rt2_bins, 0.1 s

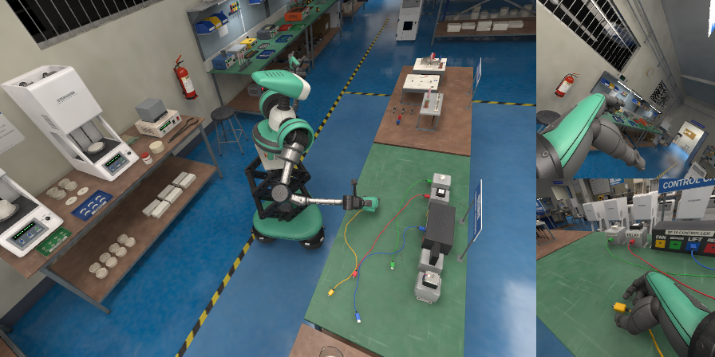R 366 -496 22, 37 59 -72, 85 -53 0, 18, tips 15 24 124, 15 70 125, 7 43 74, -10 40 66, -21 40 59. L 382 528 465, 70 71 -7, 64 -66 -39, 96, tips 15 12 123, 21 -106 124, 4 -106 125, -13 -107 122, -28 -104 102. Base. Camera -220 -1324 1170, 7 73 -68, 95 -26 -18

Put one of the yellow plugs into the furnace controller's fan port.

0 128 128 127 128 128 129 226 128 130 128 128 126 128 128 128 128 128 128 128 128 128 128 128 128 128 128 128 128 0 128 128 128 128 128 128 128 128 128 128 128 128 128 128 128 128 128 128
